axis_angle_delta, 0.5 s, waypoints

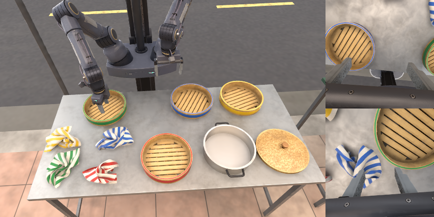R 491 -206 927, -1 0 -100, -97 24 0, 58. L 421 147 1070, 0 0 -100, 0 -100 0, 110. Base. Camera 1286 64 1796, -65 4 -76, 8 100 -2

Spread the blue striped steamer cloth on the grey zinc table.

right position: 2.2 -0.8 -4.4; rotation: 0.01 -0.01 1.00 20.6; gripper: 4.9
base: 0.0 0.0 0.0
